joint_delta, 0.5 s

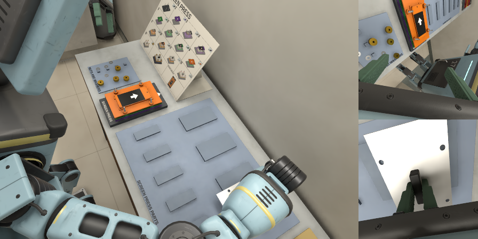R joints 126 56 -101 60 -84 87 11, 586 -527 914, 0 0 -100, -13 -99 0, 16. L joints 127 58 -85 85 142 -95 -4, 486 262 1070, -30 -69 -66, -50 -48 72, 110. Torso joints 381. Base. Camera 219 -501 1631, 39 39 -83, 81 -58 10

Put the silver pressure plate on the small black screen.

R549510482742508502728484 L505500502501501498504500 T497 B500500500
